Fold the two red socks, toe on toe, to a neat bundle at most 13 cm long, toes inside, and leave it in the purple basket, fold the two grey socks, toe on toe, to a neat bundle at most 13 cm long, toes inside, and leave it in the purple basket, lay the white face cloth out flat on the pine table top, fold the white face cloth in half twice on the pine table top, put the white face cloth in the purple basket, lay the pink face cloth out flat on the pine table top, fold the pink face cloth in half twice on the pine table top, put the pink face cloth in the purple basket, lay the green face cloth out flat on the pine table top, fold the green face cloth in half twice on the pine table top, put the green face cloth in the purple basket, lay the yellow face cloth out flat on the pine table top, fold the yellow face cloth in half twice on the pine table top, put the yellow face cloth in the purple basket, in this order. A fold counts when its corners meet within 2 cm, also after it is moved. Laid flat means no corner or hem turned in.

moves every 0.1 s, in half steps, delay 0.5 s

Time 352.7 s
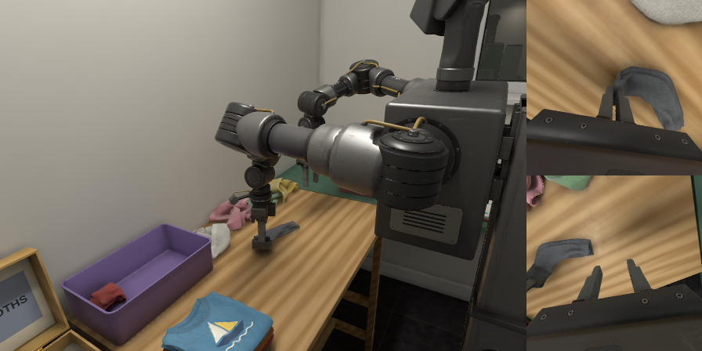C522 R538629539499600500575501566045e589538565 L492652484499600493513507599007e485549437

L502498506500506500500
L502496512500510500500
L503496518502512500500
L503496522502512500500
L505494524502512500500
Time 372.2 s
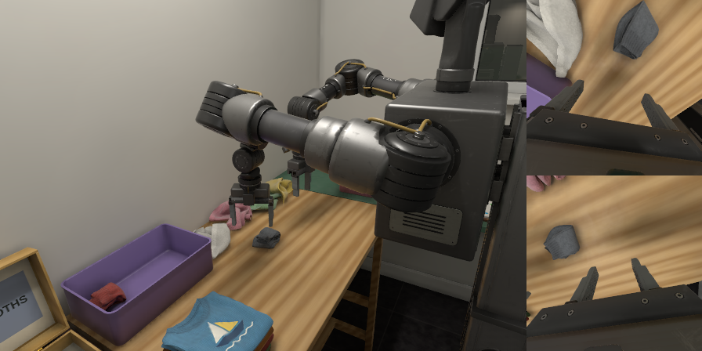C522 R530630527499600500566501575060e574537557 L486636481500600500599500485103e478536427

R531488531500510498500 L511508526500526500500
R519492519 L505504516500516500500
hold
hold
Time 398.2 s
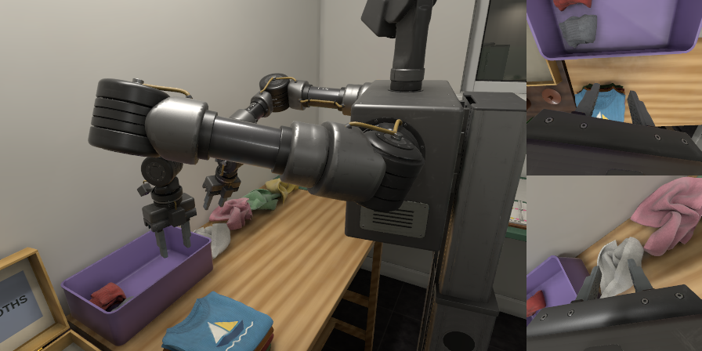C522 R451633508461588528579517559048e508544533 L441619423500600500575500566051e451527367

R490512506484534509500
R490514506484532509497
R490514506484534507500e498512500
R490516506486534507500
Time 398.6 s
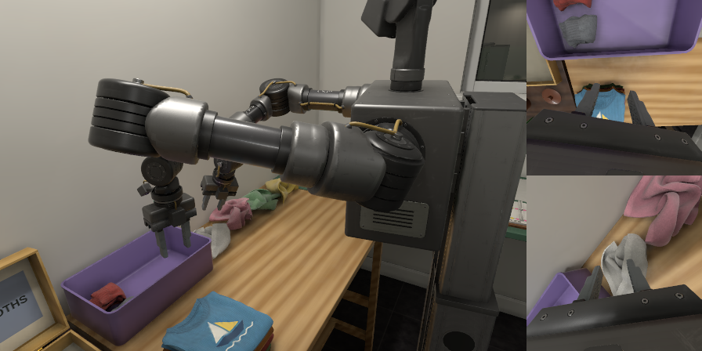C522 R449635510462588528589527536044e508548534 L441619423500600500575500566051e451527367

R488514506486534509500
R488516506486532509500
R490516508484532509500
R490516508484534507496
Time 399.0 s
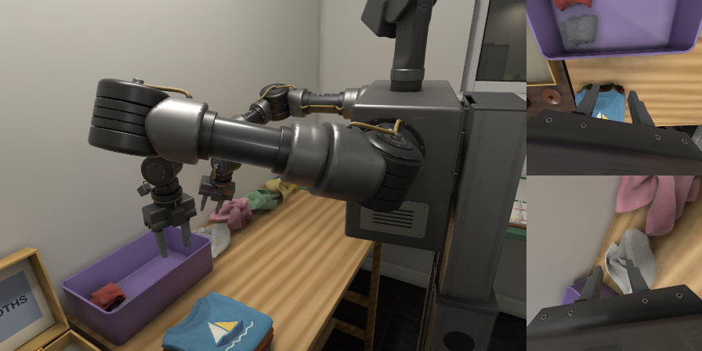C522 R447638511463589526593535512041e508552534 L441619423500600500575500566051e451527367

R490516506484534507500
R490516504486534507500
R490516504486534509500
R490518506486530509500
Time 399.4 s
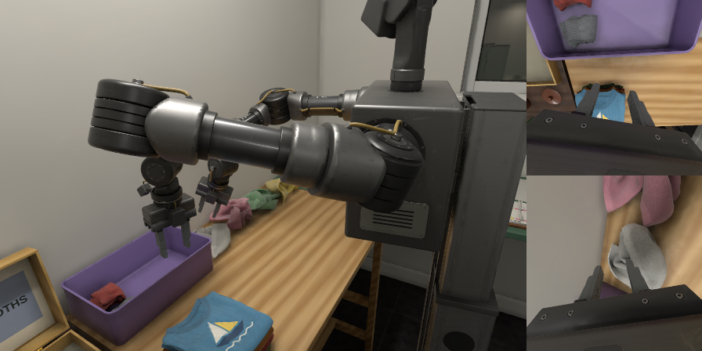C522 R444641512464590526591540487041e508555534 L441619423500600500575500566051e451527367

R490520508490520506500
R490526508
R488532508
R488536508
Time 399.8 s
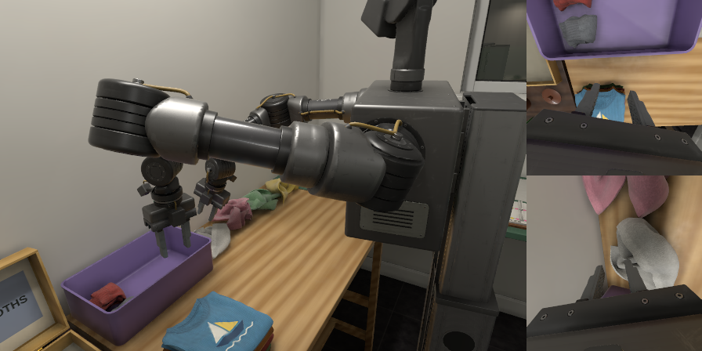C522 R442644513465591524582542462037e509559534 L441619423500600500575500566051e451527367

R488536508
R490534508
R492528508
R494524506
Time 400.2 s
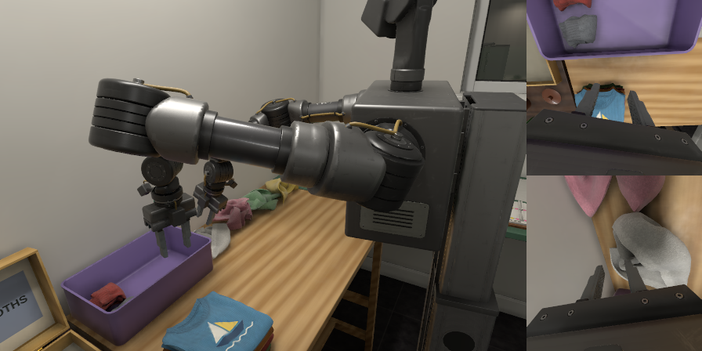C522 R440649514465591523576542450037e509564534 L441619423500600500575500566051e451527367

R496514504
R498506500
hold
hold
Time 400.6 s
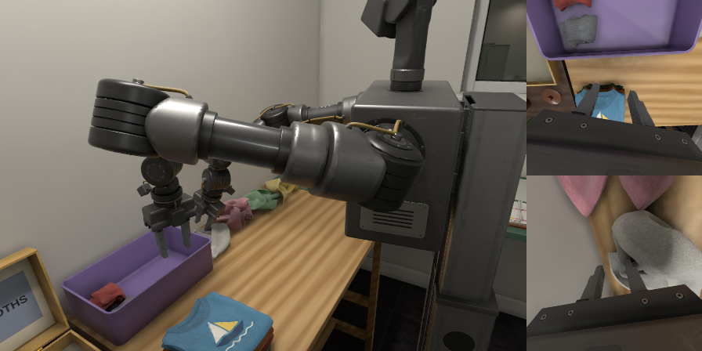C522 R438656516465591523576542450037e509568531 L441619423500600500575500566051e451527367

R498500504500502500497
R494502506
R492502508
R492504508500500500497
R494508508
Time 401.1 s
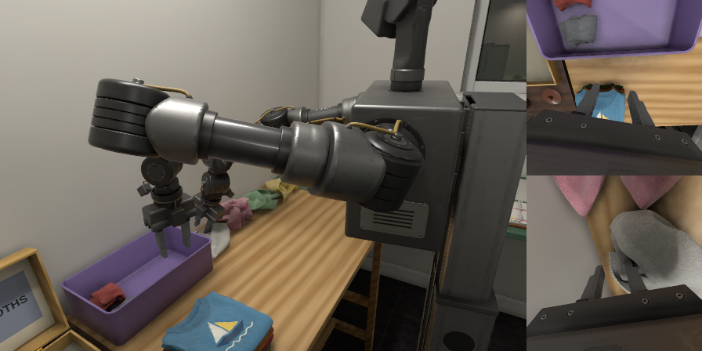C522 R437658516465591523576542450037e509570530 L441619423500600500575500566051e451527367

R496514506500498500496
R496518504
R496520502500500502500
R498522502
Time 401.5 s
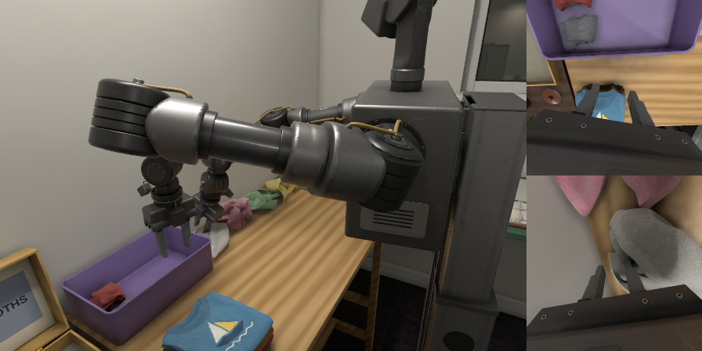C522 R436659517465591523576542450034e508570530 L441619423500600500575500566051e451527367

R498524504
hold
hold
hold
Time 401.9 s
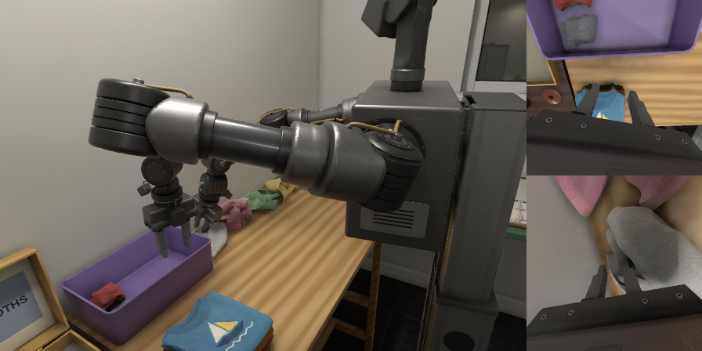C522 R435660518465591523576542450027e508572529 L442619423500600500575500566051e451527367

R498522504500500500497
hold
R498524502502500500497
R498524502
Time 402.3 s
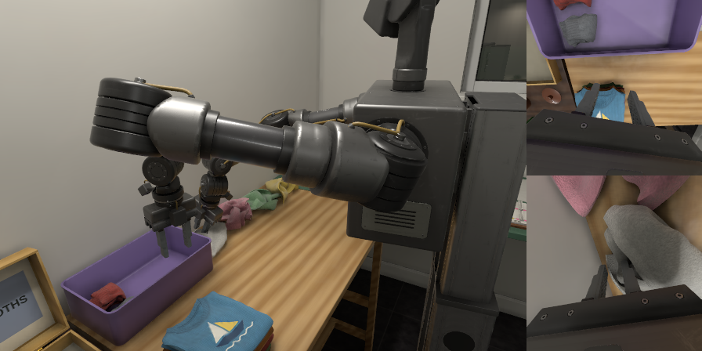C522 R435661518465591523575542450026e508573529 L442619423500600500575500566051e451527367

R500524502502500500497
R500524502500500500500
R500524502500500500497
hold
R498524504500500500497
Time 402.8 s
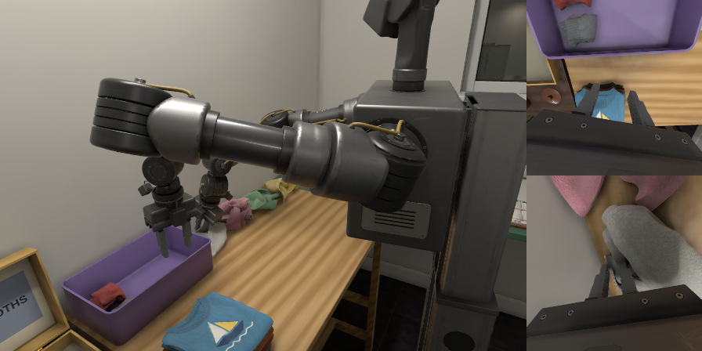C522 R435662518465591523576542450019e508573528 L442619423500600500575500566051e451527367

R498524504
R498520504500502500497
hold
hold
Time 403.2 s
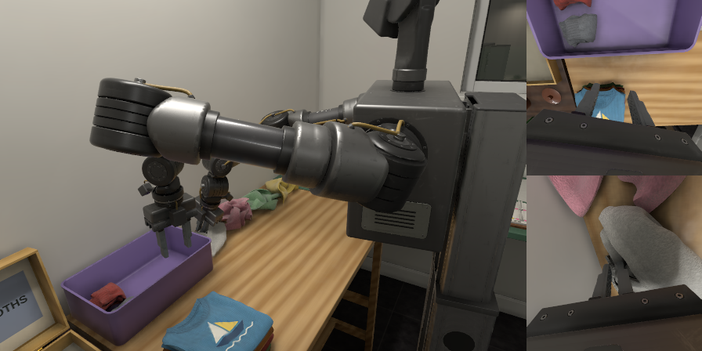C522 R436662518465591523576542450012e508573529 L442619423500600500575500566051e451527367

hold
R500508504
R502496502e498490502
R502484500e498480506
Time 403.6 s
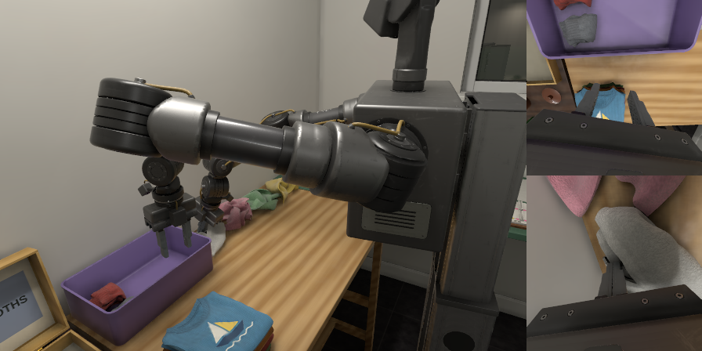C522 R436663518464591523575542450000e509574529 L442619423500600500575500566051e451527367

R506470500500500498513
R514460503500498498500
R522454505500496496525
R528452507500494496500
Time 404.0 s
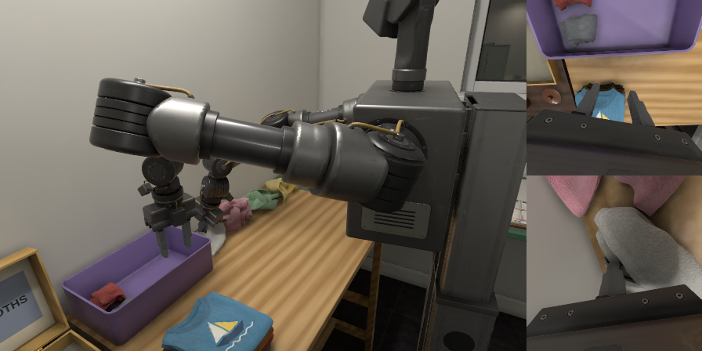C522 R436662518464590523575543450000e509573529 L442619423500600500575500566051e451527367

R530452511500494496513
R530454513500494496500
R530456513500494494512
R528462511500494494500
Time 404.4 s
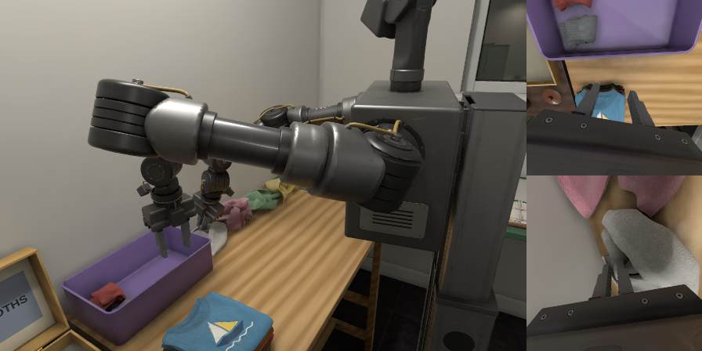C522 R437656518465591523576542450019e509569531 L441619423500600500575500566051e451527367

R524470509500494494500
R514482507
hold
hold
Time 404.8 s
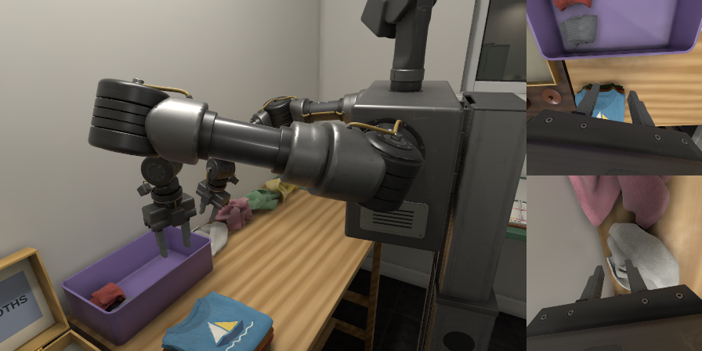C522 R443647520467592522579540454045e511563538 L441619423500600500575500566051e451527367

hold
hold
R503502482488498496503
R505502460476496493504
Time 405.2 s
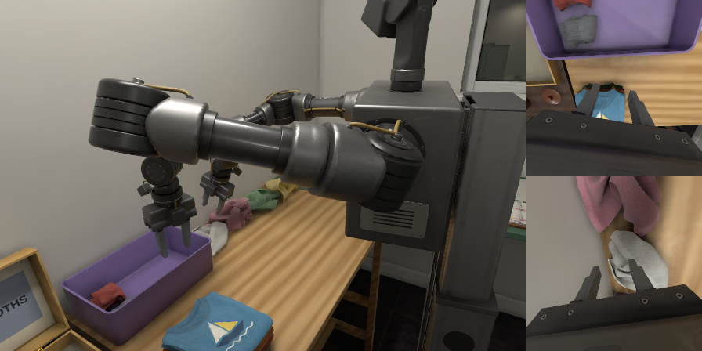C522 R447642521469593521582537456050e513558542 L441619423500600500575500566051e451527367

R506502442470494491500
R509502430470494491500e500506498
R509500422470494491500e498506494
R509498418470494491504
R509500420470494491500
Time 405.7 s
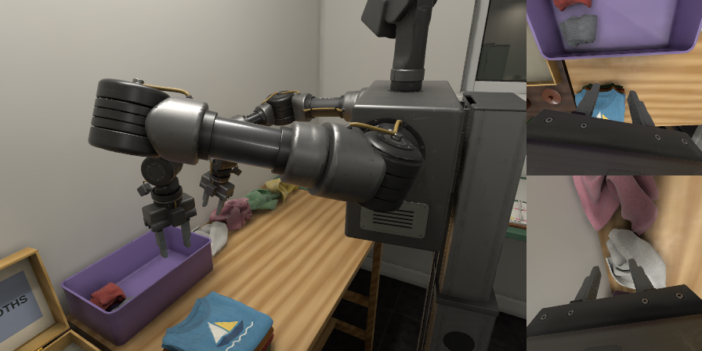C522 R447642519470594516583534455051e513558543 L441619423500600500575500566051e451527367

R511500424468494491500
R508498436468494491500
R508498448470494491500
R505498468482496493500
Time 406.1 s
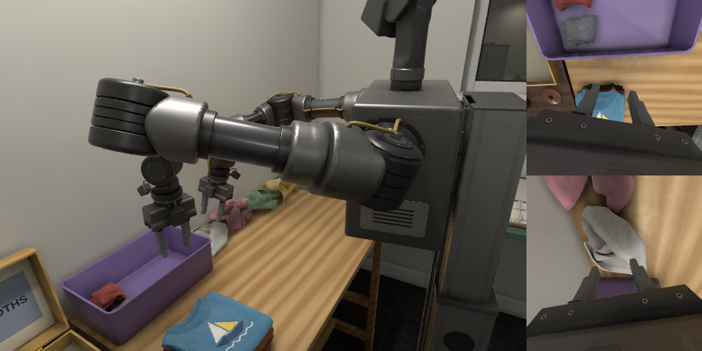C522 R449642506476597496586519453058e514560542 L441619423500600500575500566051e451526367

R500498488492498498503
R500500498
hold
hold
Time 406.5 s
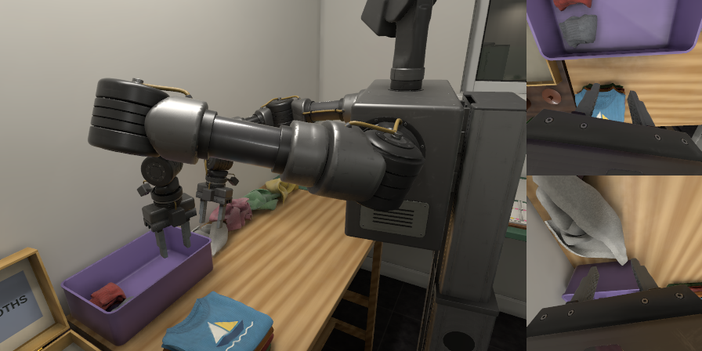C522 R450642492483595475589504454058e513563541 L441619423500600500575500566051e451526367

hold
hold
R496524488492504504497
R493548476486506507500
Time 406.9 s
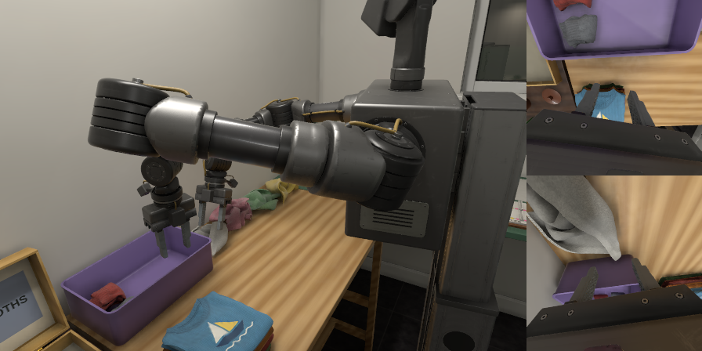C522 R451642489485594469589500455061e513565540 L441619423500600500575500566051e451526367

R491568468480508509497
R487568468480508511500
R491556476488504508497
R493542484
R494528488500500502497
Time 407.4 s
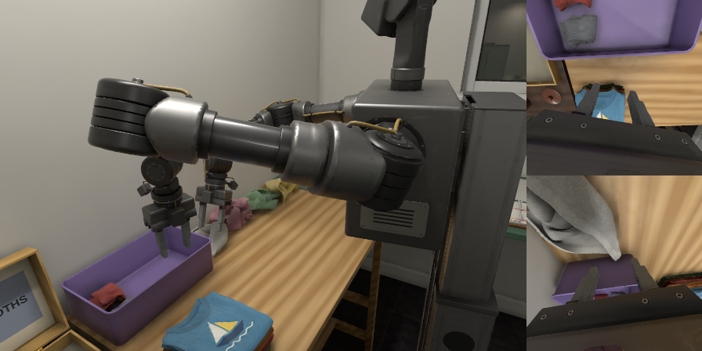C522 R450643488484593468589500455058e513566540 L441619423500600500575500566051e451526367

R496528490
R494524494500500502497
R496522496
R498518496500500500496
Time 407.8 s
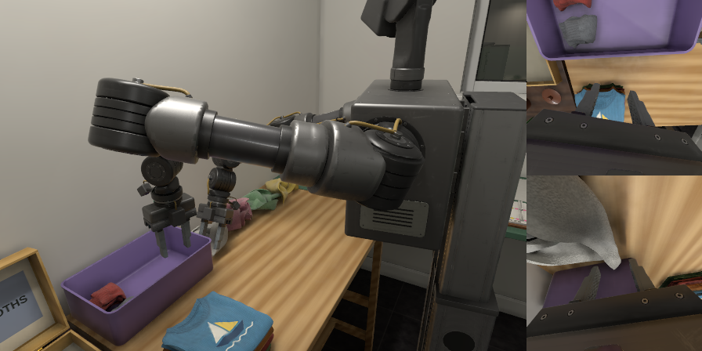C522 R448657482477588458587500451052e517579540 L441619423500600500575500566051e451526367

R498514494
hold
hold
hold
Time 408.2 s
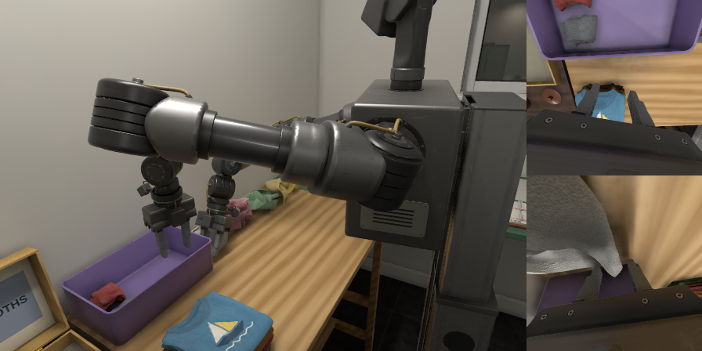C522 R447662481476588458587500451046e516582537 L441619423500600500575500566051e451526367

hold
R500500500500500500496
hold
hold
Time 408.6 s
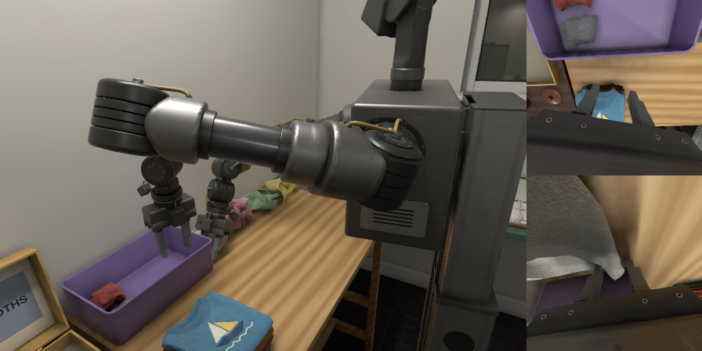C522 R447664480476588458587500451042e516584535 L441619423500600500575500566051e451526367

R500500500500500500496
hold
R500500500500500500496
hold
R502500500500500500496
hold
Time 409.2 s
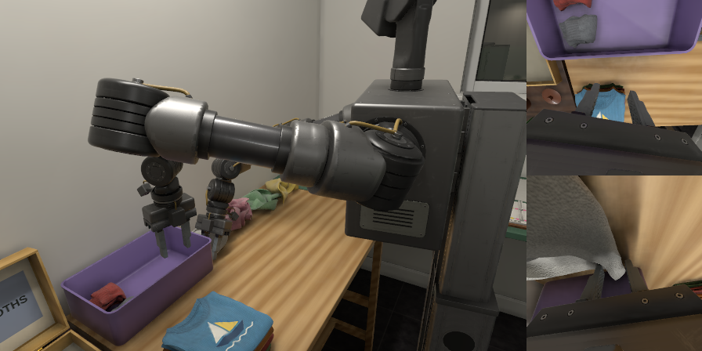C522 R447664480476588458587500451038e516584535 L441619423500600500575500566051e451526367

R500500500500500500496
hold
R500500500500500500496
hold
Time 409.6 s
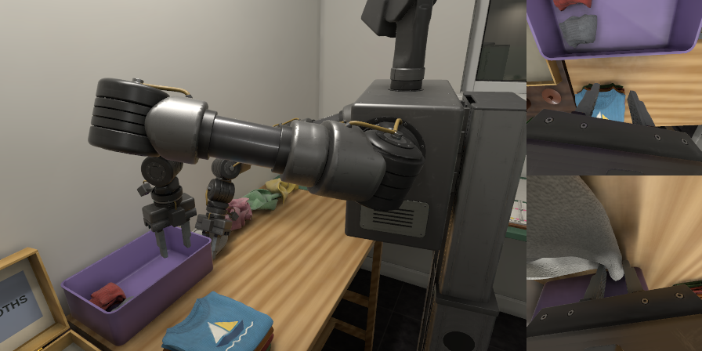C522 R447664480476588458587500451030e516584535 L441619423500600500575500566051e451526367

R500500500500500500496
hold
R500500500500500500496
hold
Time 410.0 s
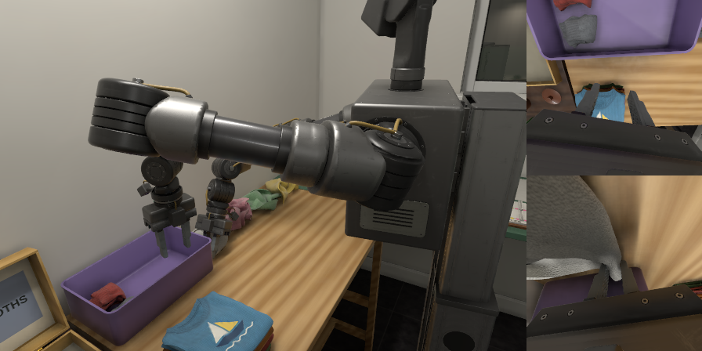C522 R447664480476588458587500451022e516584535 L441619423500600500575500566051e451526367

R502500500500500500497
hold
R500500500500500500497
hold
